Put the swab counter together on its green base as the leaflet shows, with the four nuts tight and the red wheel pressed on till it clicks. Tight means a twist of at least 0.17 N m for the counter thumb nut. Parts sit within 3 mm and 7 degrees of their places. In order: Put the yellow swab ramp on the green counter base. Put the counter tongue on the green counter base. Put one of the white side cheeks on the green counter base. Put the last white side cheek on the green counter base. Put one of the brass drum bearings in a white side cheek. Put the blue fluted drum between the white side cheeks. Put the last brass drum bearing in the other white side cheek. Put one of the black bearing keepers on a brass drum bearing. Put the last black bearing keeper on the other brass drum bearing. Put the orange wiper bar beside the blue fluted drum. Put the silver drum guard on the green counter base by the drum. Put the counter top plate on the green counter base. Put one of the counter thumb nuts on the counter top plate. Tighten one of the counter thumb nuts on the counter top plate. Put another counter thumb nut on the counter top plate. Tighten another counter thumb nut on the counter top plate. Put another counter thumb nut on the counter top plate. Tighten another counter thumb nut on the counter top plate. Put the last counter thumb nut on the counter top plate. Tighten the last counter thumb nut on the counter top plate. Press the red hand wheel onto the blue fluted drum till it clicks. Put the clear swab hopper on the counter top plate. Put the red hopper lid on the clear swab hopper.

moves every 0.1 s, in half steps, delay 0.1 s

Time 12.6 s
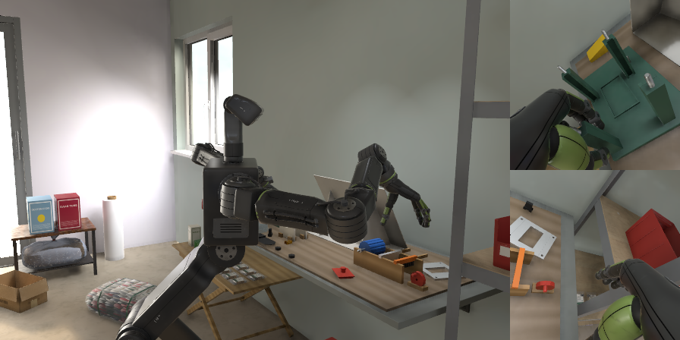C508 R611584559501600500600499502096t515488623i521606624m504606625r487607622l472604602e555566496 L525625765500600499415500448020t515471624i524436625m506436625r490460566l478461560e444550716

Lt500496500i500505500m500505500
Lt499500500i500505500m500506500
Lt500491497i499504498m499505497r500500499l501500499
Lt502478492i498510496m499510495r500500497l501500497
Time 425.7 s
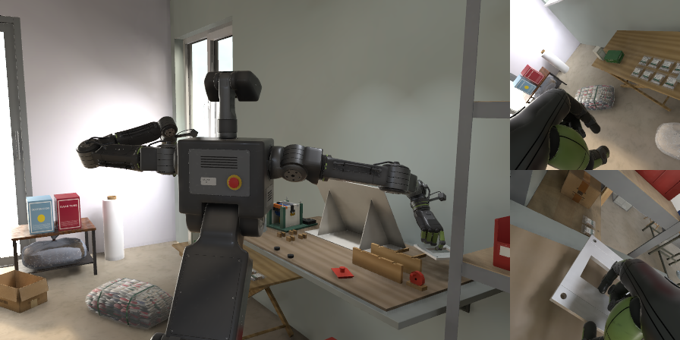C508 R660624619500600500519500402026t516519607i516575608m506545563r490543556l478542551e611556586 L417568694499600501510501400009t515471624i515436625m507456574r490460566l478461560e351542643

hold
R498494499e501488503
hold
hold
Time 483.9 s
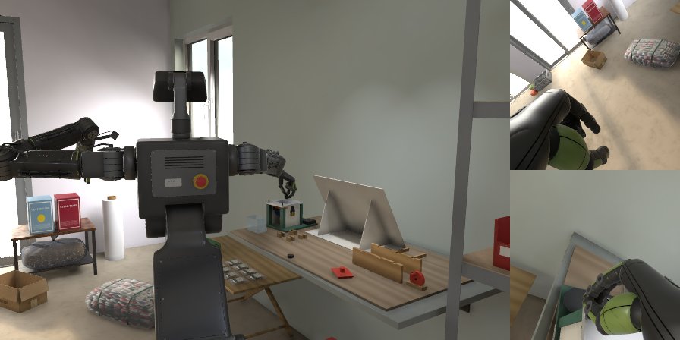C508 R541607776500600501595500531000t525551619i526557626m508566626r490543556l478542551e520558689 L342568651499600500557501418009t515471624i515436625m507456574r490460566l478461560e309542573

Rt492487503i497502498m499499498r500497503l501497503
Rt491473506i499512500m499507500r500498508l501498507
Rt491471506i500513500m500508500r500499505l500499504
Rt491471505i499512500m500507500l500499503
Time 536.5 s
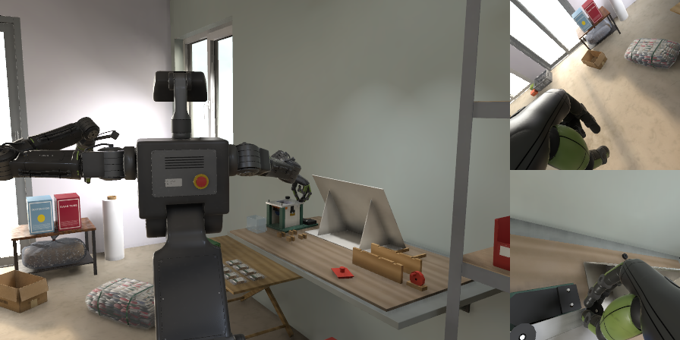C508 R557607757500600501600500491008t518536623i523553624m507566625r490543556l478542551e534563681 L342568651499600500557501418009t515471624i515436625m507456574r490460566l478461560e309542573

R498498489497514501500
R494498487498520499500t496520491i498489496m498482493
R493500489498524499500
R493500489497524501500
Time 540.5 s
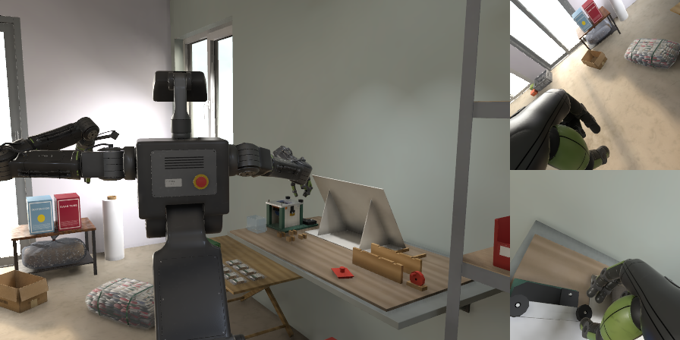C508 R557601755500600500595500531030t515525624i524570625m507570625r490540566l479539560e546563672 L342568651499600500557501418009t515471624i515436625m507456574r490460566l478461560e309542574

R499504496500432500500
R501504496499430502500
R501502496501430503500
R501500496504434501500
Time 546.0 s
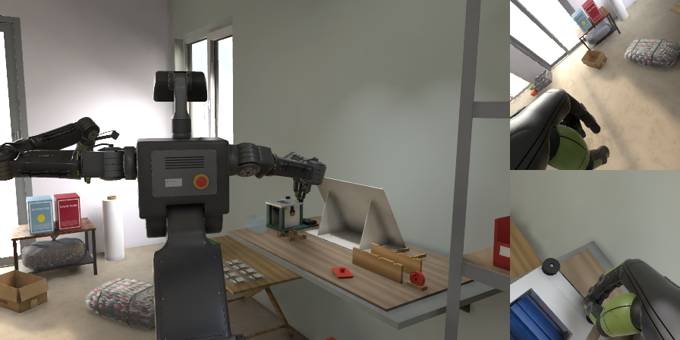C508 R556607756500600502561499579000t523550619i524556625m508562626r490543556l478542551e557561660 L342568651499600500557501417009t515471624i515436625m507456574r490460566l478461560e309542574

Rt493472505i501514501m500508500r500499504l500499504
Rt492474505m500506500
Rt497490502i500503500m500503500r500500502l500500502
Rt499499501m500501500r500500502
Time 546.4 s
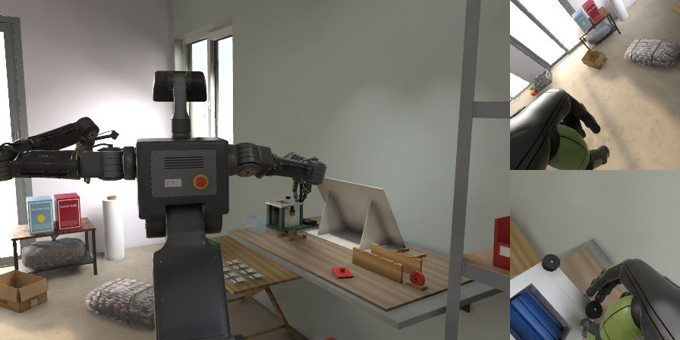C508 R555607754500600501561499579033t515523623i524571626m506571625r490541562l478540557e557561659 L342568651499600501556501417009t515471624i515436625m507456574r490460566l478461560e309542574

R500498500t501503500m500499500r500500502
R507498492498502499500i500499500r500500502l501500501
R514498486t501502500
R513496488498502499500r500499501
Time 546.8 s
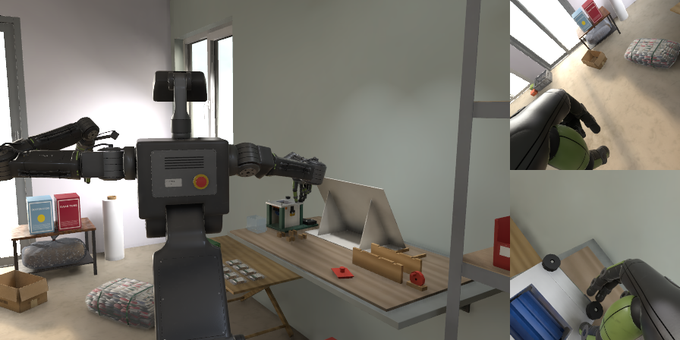C508 R556607754500600500561500579035t515522624i524571626m506571625r490541564l478540558e557561659 L342568651499600500557501418009t515471624i515436625m507456574r490460566l478461560e309542574

R507494492r500499501l500499501
hold
hold
R501498498
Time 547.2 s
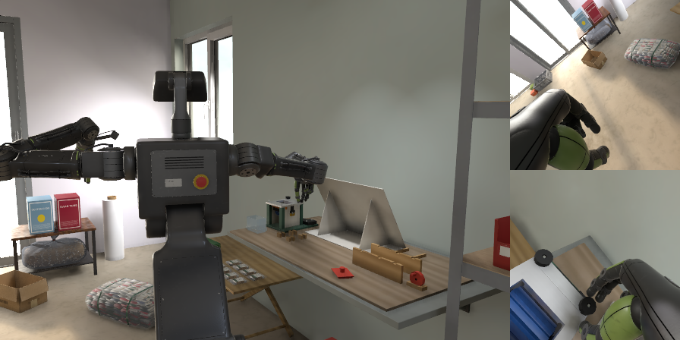C508 R558607753500600499562500578033t515523624i524571626m506571625r490540566l478539560e558561658 L342568651499600500557501418009t515471624i515436625m507456574r490460566l478461560e309542574

hold
hold
R498498499
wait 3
R499488497
R499478497
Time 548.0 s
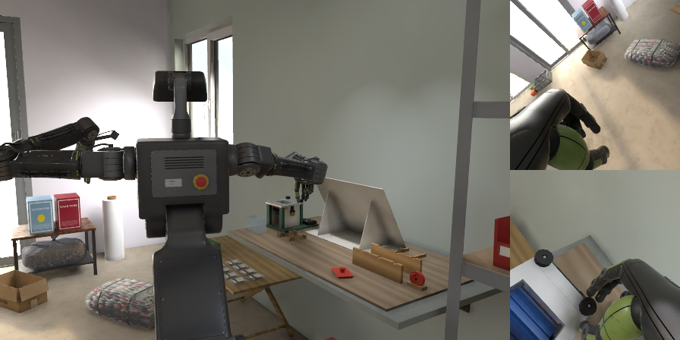C508 R558607753500600499562501578033t515523624i524571626m506571625r490540566l478539560e558561659 L342568651499600500557501418009t515471624i515436625m507456574r490460566l478461560e309542574

R501476498
R501482498
R501488498
hold
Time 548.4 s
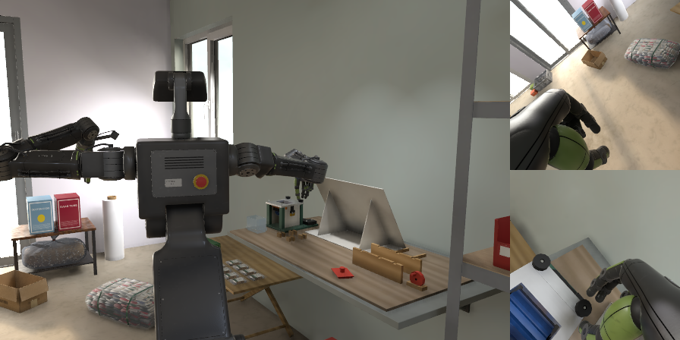C508 R558604753500600499562501578033t515523624i524571626m506571625r490540566l478539560e558560659 L342568651499600500557501418009t515471624i515436625m507456574r490460566l478461560e309542574

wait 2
Ri500501500m500499500
Rt500492502i499510502m499492496
Rt499480502i496523501m499476477
Rt500471500i493529499m499476462
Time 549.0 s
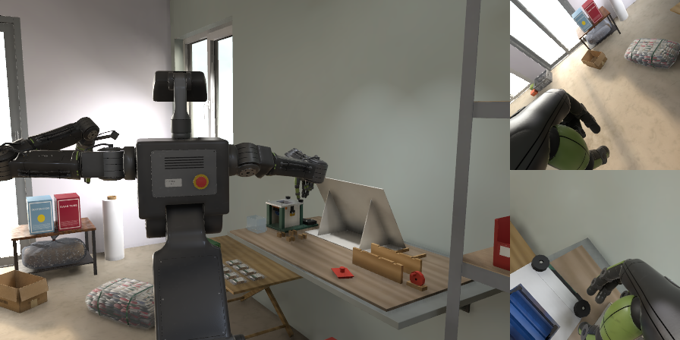C508 R558603753500600499562501578037t515519625i524576627m506566623r490540566l478539560e558560659 L342568651499600500557501418009t515471624i515436625m507456574r490460566l478461560e309542574

Rt500473497i493525496m502484461
Rm502495475
Ri497505498m500498489
Rm500499494
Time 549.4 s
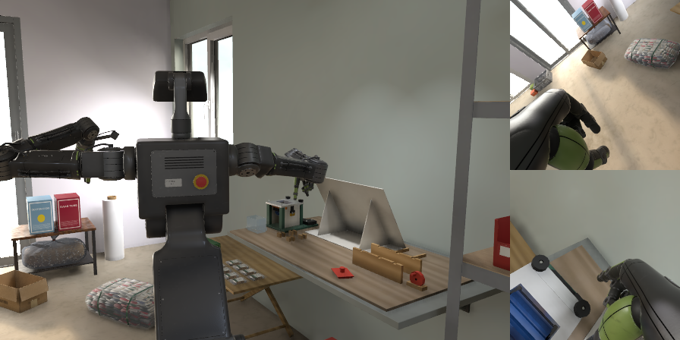C508 R558603753500600499562501578070t515490623i516605624m506544580r490540566l478539560e558560659 L342568651499600500557501418009t515471624i515436625m507456574r490460566l478461560e309542574

Rm500500495
Rt500504501i500498501
Rt500517501i500488501
hold
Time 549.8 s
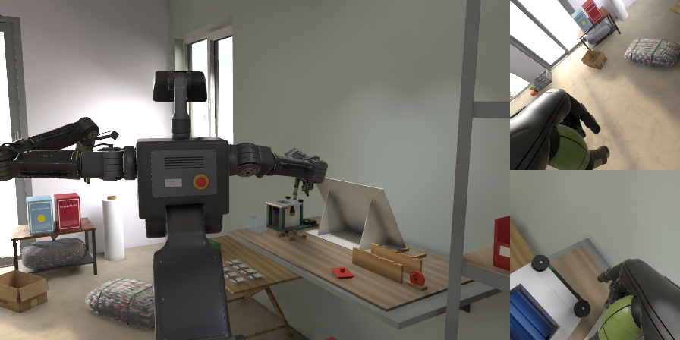C508 R558603753500600499562501578068t515490623i515603625m506543574r490540566l478539560e558560659 L342568651499600500557501418009t515471624i515436625m507456574r490460566l478461560e309542574

Rt500513500i500487500
Rt500512500i500489500
Rt500515500i500487500
Rt500515500i500488500
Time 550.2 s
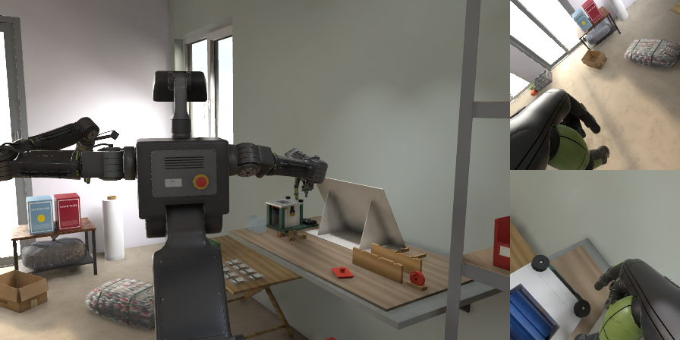C508 R558603753500600499562501578040t515509624i515586625m506543574r490540566l478539560e558560659 L342568651499600500557501418009t515471624i515436625m507456574r490460566l478461560e309542574

Rt500511500i500488500
Rt500501500i500495500
Rt501508498i501489498m500500499r500500499l501501499
Rt500502500i500495500m500500501r500500501l501500500
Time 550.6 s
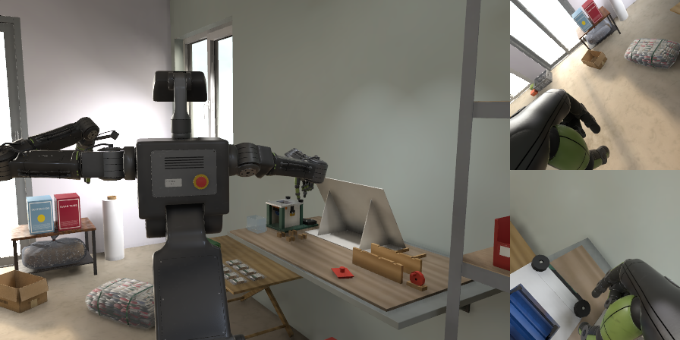C508 R558603753500600499562501578023t515521624i515574625m506543574r490540566l478539560e558560659 L342568651499600500557501418009t515471624i515436625m507456574r490460566l478461560e309542574

Rm500500501
Rt500501500i500498500m500500501r500500501
Rt501517496i502483495m500500498r500500497l500501498
Rt500502500i500497500m500501500r500500499l500501500
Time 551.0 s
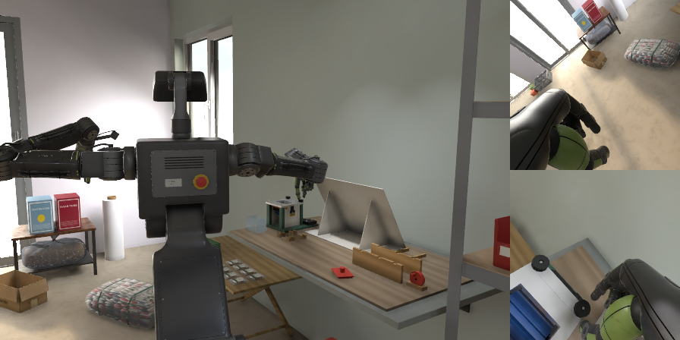C508 R558603753500600499562501578016t515525624i515568625m506543574r490540566l479539560e558560659 L342568651499600500557501418009t515471624i515436625m507456574r490460566l478461560e309542574

Rt500497501i499504501
Rm500500501l500500501
Rr500500501
Rl500499500
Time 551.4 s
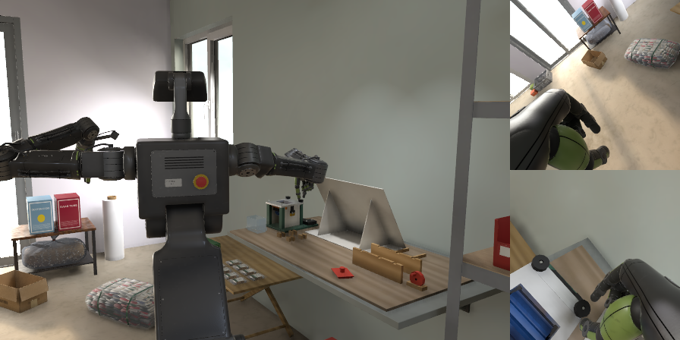C508 R558603753500600499562501578015t515525624i515568625m507544574r490540565l479540559e558560659 L342568651499600500557501418009t515471624i515436625m507456574r490460566l478461560e309542574

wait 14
R498502499
R497506501
R496510501
R496512501
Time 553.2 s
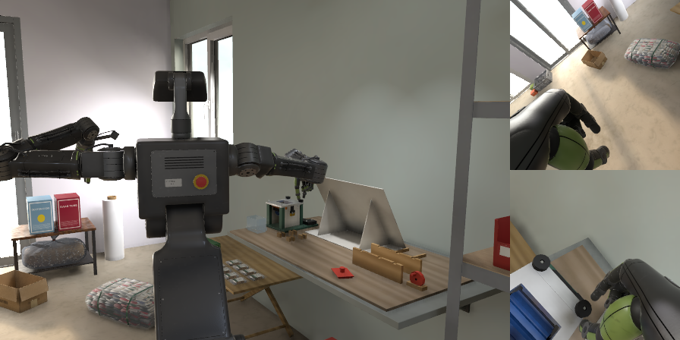C508 R558604753500600499562501578016t515525624i515568625m507544574r490540566l478539559e558560659 L342568651499600500557501418009t515471624i515436625m507456574r490460566l478461560e309542574

R495512502
R497510503502500501500
R498506499
hold
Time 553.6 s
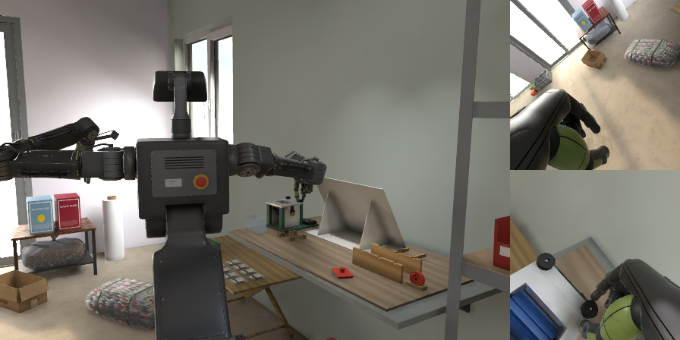C508 R557607754500600500562500579016t515525624i515568625m507544574r490540566l478539559e557561660 L342568651499600500557501418009t515471624i515436625m507456574r490460566l478461560e309542574

hold
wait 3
R498496499
hold
hold
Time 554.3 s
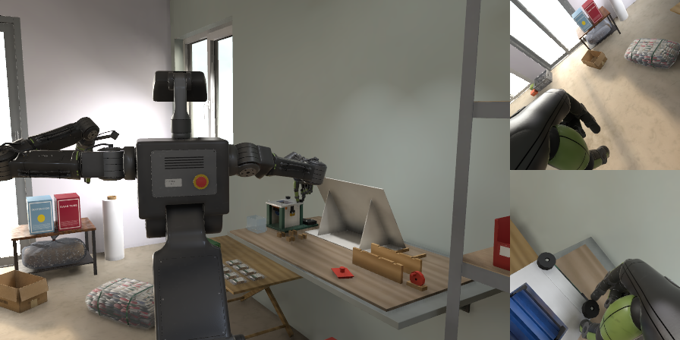C508 R557607754500600500562500578016t515525624i515568625m507544574r490540566l478539559e557561659 L342568651499600500557501418009t515471624i515436625m507456574r490460566l478461560e309542574

hold
Rt500505500i500496500
hold
Rt500505500i500496500
Rt500504500i500501500
Rt500504500
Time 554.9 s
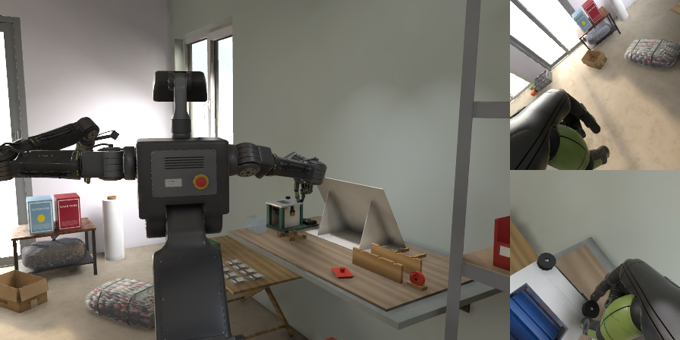C508 R557607754500600500562500578011t515529624i515566625m507543574r490540566l478539559e557561659 L342568651499600500557501418009t515471624i515436625m507456574r490460566l478461560e309542574

Rt500504499i501494499
Rt501510497i502487497m500500497r500500497l501501498
Rt502516494i503481494
Ri502483495m500500497r500500497l501501497
Rt501516495i502483495m500500497r500500497
Rm500500497r500500497l500500498
Rm500500497r500500497l500500498
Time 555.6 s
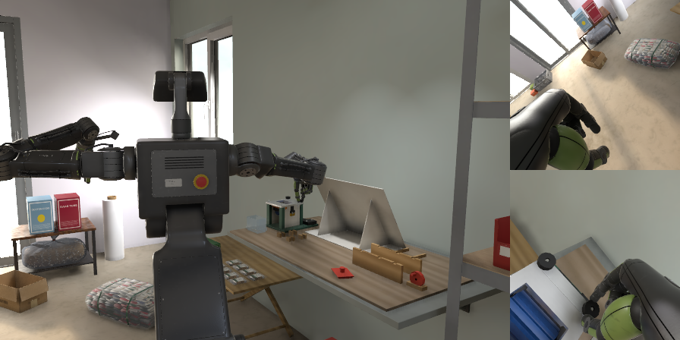C508 R557607754500600500562500578008t515531624i515565625m507544571r490540563l479540556e557561659 L342568651499600500557501418009t515471624i515436625m507456574r490460566l478461560e309542574

Rt502516495m500500497r500500497l500500498
hold
Rm500500497r500501497l500501498
hold
Rm500500497l500501498
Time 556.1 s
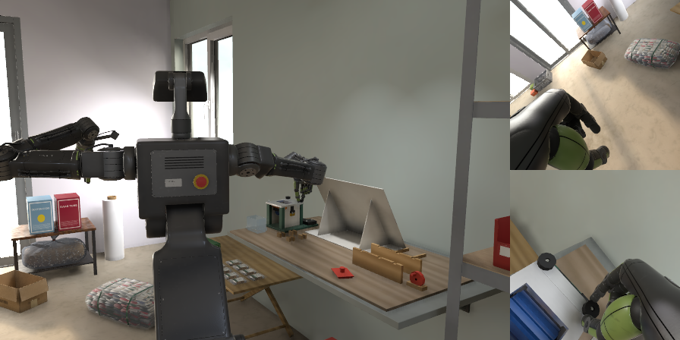C508 R557607754500600500562500578008t515531624i515565625m507544566r490541558l478541553e557561659 L342568651499600500557501418009t515471624i515436625m507456574r490460566l478461560e309542574

hold
Rm500501498r500501499l500501498
hold
hold
Rr499501499
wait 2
Rt501514496i502487496m500500501r500500501l500500501
Rt500499500i500501500m500500502r500499502
Rt499495500i500505500m500500503r500499503l500499502
Rt495496500i505504500l501499502
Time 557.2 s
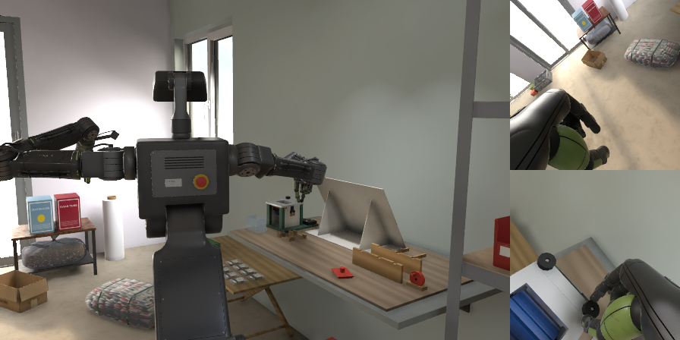C508 R557607754500600500562500578009t515531624i515565625m507545563r490542557l478542551e557561659 L342568651499600500557501418009t515471624i515436625m507456574r490460566l478461560e309542574

Rt489500500i510500500m500500502r500500502
Rt486505500i514495500m500500502r500500502l501500502
Rt488507500i512493500
Rt497510500i504491499m500500502
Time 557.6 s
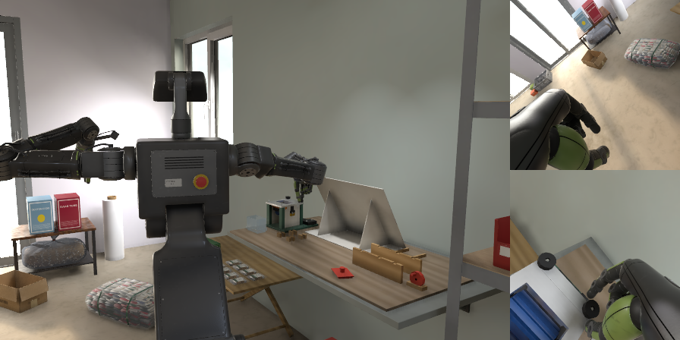C508 R557607754500600500562500578012t505529624i525567626m507545566r490541559l478541553e557561659 L342568651499600500557501418009t515471624i515436625m507456574r490460566l478461560e309542574

Rt507514499i496487497r500500501
Rt513517497i491483495
Rt516511498i493488496
Rt515511498m500500501l500500501
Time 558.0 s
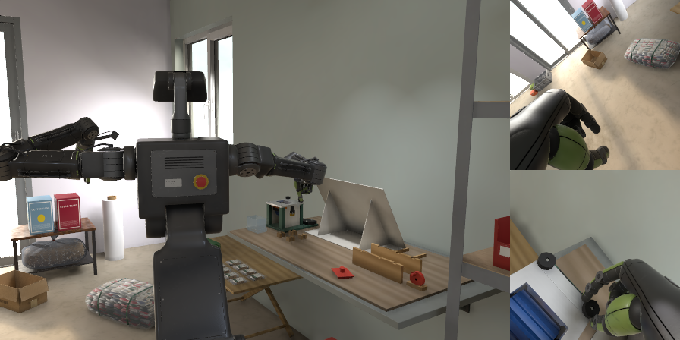C508 R557607754500600500562500578000t502536624i528558625m507545568r490541561l478541554e557561659 L342568651499600500557501418009t515471624i515436625m507456574r490460566l478461560e309542574

Rt515512497i495488495r500499501
Rt514514496i494488495
Rt514515495i494487494
Rt515516494i494487494
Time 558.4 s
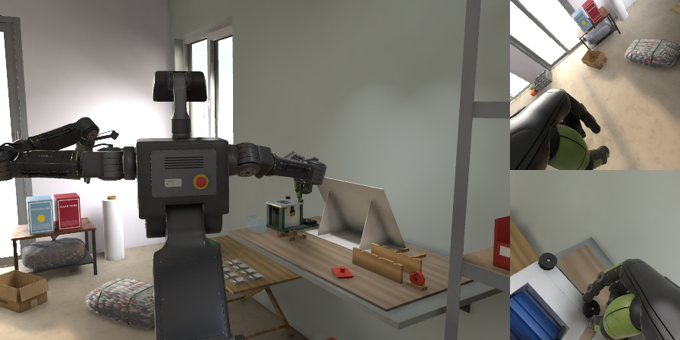C508 R556607754500600500562500579003t505534625i525559625m507545569r490541562l478541555e557561659 L342568651499600500557501418009t515471624i515436625m507456574r490460566l478461560e309542574

Rt515517494i495486494
Rt511518493
Rt506516493
Rt497492501i497506501
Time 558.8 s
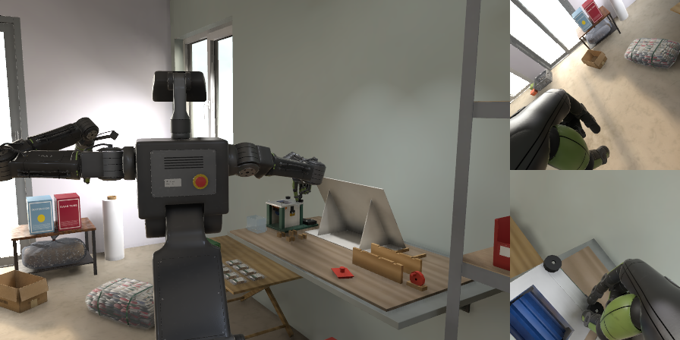C508 R555607755499600500561500579000t519539623i518559624m507545569r490540562l478541555e557562660 L341568651499600500557500418009t515471624i515436625m507456574r490460566l478461560e309542574

Rt495485503i497510501
Rt494482504i497511501
Rt492488502i501506500
Rt488497500i507501500
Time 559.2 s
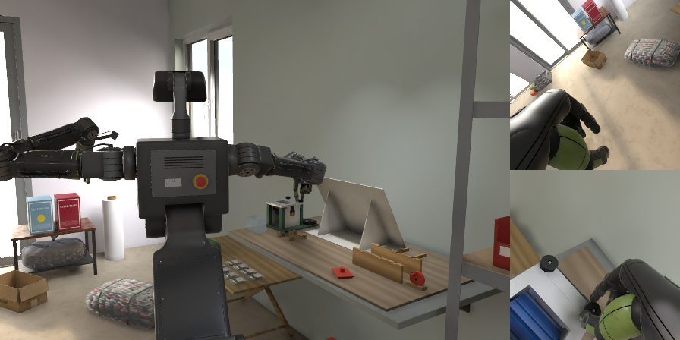C508 R557607754500600500562500578010t519531624i515568625m507545569r490540562l478541555e557561659 L342568651499600500556501417009t515471624i515436625m507456574r490460566l478461560e309542574

Rt485503500i513496500
Rt485507500i514493500
Rt492509500i508492500
Rt502512499i499489498
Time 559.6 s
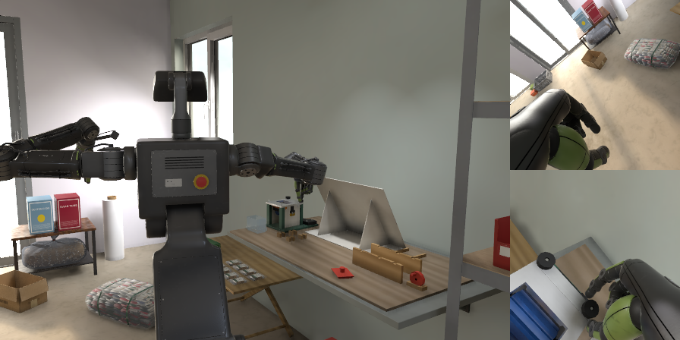C508 R557607754500600500562500578010t503530624i528566625m507545569r490540562l478541555e557561659 L342568651499600500556501417009t515471624i515436625m507456574r490460566l478461560e309542574

Rt511516498i493484496
Rt514517497i492483494
Rt515511498i494489496
Rt515512497i494489495
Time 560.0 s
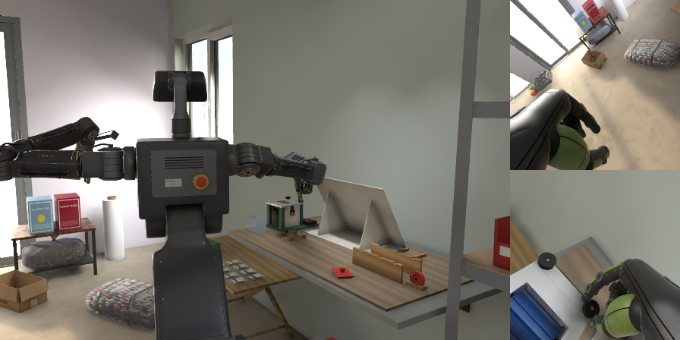C508 R557607754500600500562500578000t502536624i528558625m507545569r490540562l478541555e557561659 L342568651499600500557501417009t515471624i515436625m507456574r490460566l478461560e309542574

hold
Rt514514495i494488494
Rt515516494i494487494
Ri494487494
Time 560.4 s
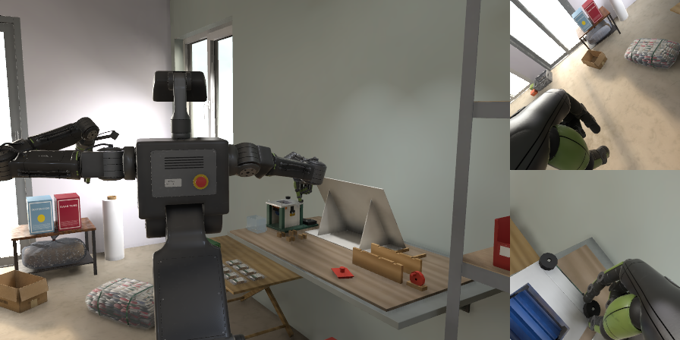C508 R556607754500600500562500579003t505534624i525559625m507545569r490540562l478541555e557561659 L342568651499600500557501418009t515471624i515436625m507456574r490460566l478461560e309542574

Rt515518494
Rt509518493i497486495
hold
Rt496488502i497508501
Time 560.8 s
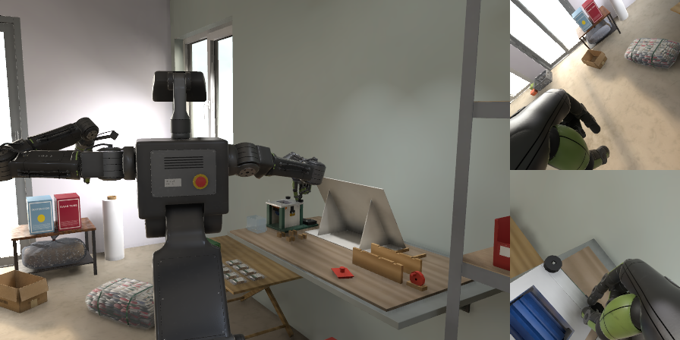C508 R555607755499600500561500579000t521542622i518558624m507545569r490540562l478541555e557562660 L341568651499600500557500418009t515471624i515436625m507456574r490460566l478461560e309542574

Rt495480504i498512501
Rt493479505
Rt487486503i504505501
Rt484498501i511499500
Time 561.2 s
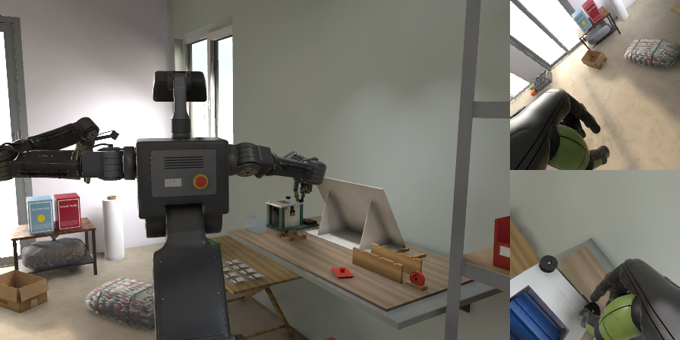C508 R557607754500600500562500578010t520531623i515568625m507545569r490540562l478541555e558561659 L342568651499600501556501417009t515471624i515436625m507456574r490460566l478461560e309542574

Rt484505500i515494500
Rt488508500i511492500
Rt498511500i503490499
Rt508515499i495486497
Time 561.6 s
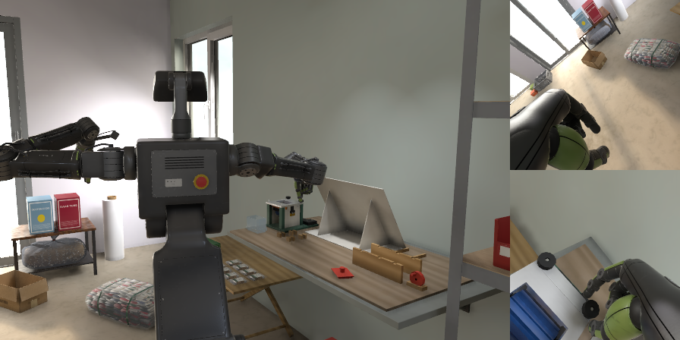C508 R557607754500600500562500578008t501531624i530564625m507545569r490540562l478541555e557561659 L342568651499600500556501417009t515471624i515436625m507456574r490460566l478461560e309542574

Rt514517497i492483494
Rt516512498i494489496
hold
hold
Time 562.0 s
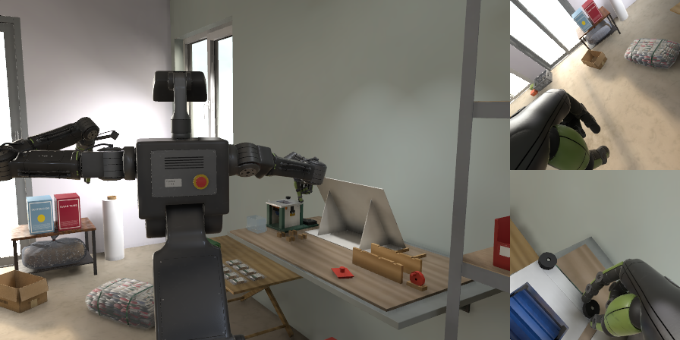C508 R557607754500600500562500578000t503536625i528558625m507545569r490540562l478541555e557561659 L342568651499600500557501417009t515471624i515436625m507456574r490460566l478461560e309542574

hold
Ri495489496
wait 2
Rt513513497i496489496
hold
Rt509516496i497488495
Rt503509498i500495498
Rt497500499i503504500
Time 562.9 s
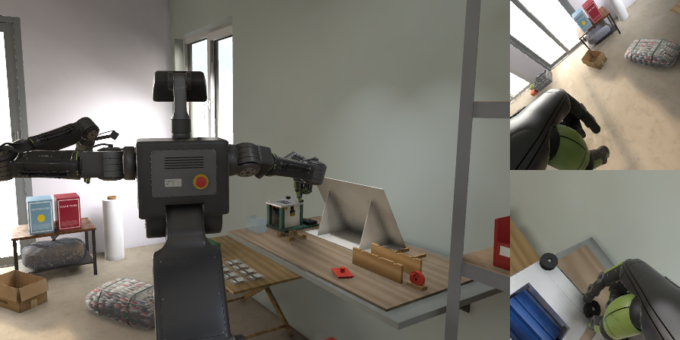C508 R556607754500600500562500579003t505534625i526558625m507545569r490540562l478541555e557561659 L342568651499600500557501418009t515471624i515436625m507456574r490460566l478461560e309542574

Rt497498499i503506500
Rt500496499i499508500
Rt506495500i494507501
Rt511494500i489506500
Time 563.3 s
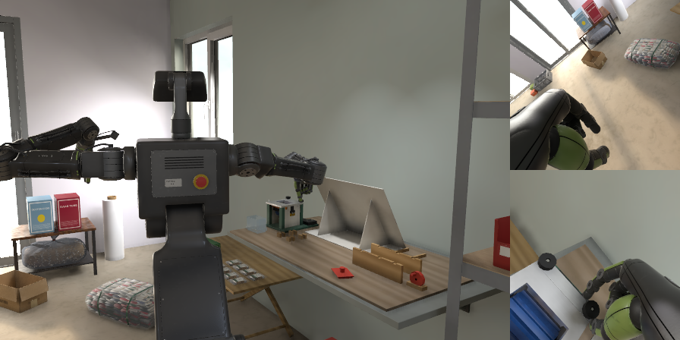C508 R557607754500600500562500578009t503531624i527565625m507545569r490540562l478541555e557561659 L342568651499600500557501418009t515471624i515436625m507456574r490460566l478461560e309542574

Rt511496500i489503500
Rt499500500i500499500m500500501
Rt503498500i498499500m499499505r500500502l501499503
Ri498499500l500499502
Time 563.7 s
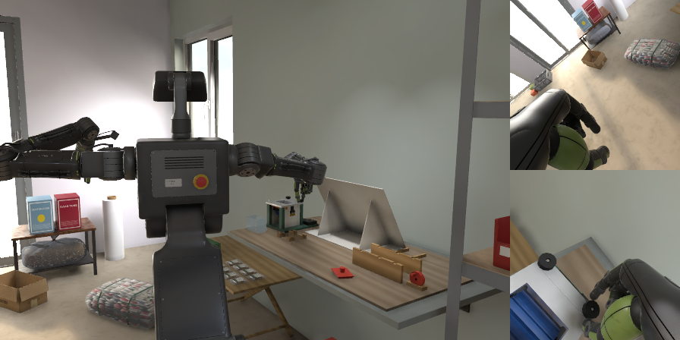C508 R557607754500600500562500578014t511527624i519568625m507544570r490540562l478541555e557561659 L342568651499600500557501418009t515471624i515436625m507456574r490460566l478461560e309542574

Rr500500502
R499488497i499500500r500500502l500500501
R499480497i499500500r500500502
R499478497
